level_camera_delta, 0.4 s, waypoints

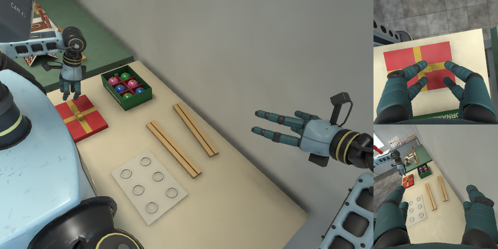R 244 388 361, -45 46 77, 89 30 34, 112, tips 19 -66 131, 19 66 131, -19 66 131, -19 -66 131. L -409 641 694, -30 94 -16, -48 0 88, 31, tips 19 24 131, 19 -24 131, -19 -24 131, -19 23 131. Base. Camera 743, 6 75 66, 100 -7 0

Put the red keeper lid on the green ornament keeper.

R500500500 L506501491500443500501t500501500i500500500m500500500r500500500 B500500500
